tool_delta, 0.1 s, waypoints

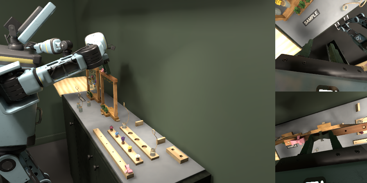R -193 297 1319, 26 95 18, 46 4 -89, 47. L -514 366 1542, 0 100 -2, -35 -2 -94, 51. Base. Camera 602, 0 31 95, 100 -1 0

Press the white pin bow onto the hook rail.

R497500508500500500494 L500500500 B500500500
